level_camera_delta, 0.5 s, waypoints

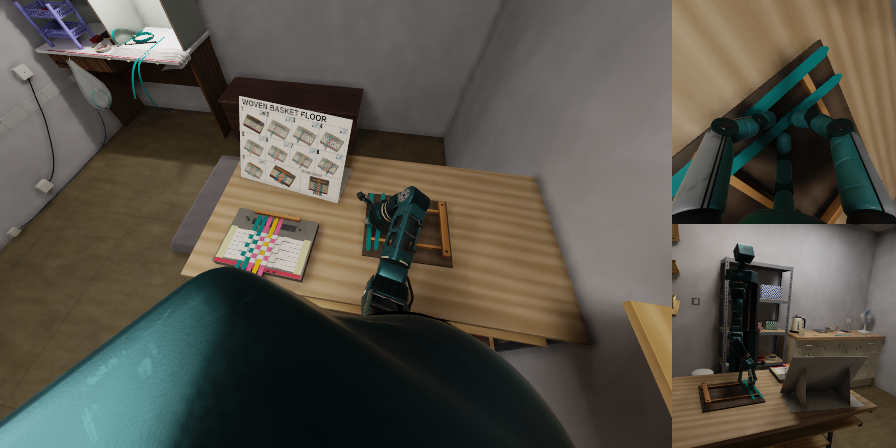R 158 731 481, 10 87 49, 94 -24 24, 22, tips 0 -20 153, 17 10 152, -17 10 153. Base. Head 44 58. Camera 766, 0 85 53, 100 0 0

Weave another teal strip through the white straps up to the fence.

R500501501500500500488t500506498i494496497m507496497 B500500500
